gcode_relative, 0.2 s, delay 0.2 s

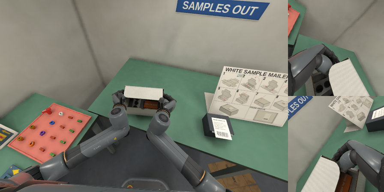R 558 -86 138, 89 33 -30, 26 -93 -25, 1, tips 16 36 123, 24 52 124, 6 56 126, -14 43 56. L 577 131 138, 84 -46 -30, -39 -88 27, 7, tips 16 -35 123, 24 -57 124, 6 -60 125, -14 -43 56. Base. Head 3 50. Camera 125 4 648, 64 3 -76, 5 -100 0

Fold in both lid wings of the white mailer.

T1 G91 G1 X0.0 Y0.0 Z0.0 A0.0 B0.0 C0.0 S0.2
T2 G91 G1 X0.0 Y0.0 Z0.0 A0.0 B0.0 C0.0 S19.6
T2 M100 (thumb) 1.0 -0.1 0.0
T2 M100 (index) 0.2 -3.5 0.0
T2 M100 (middle) 0.0 -1.1 -1.0
T2 M100 (ring) 0.0 0.0 3.0
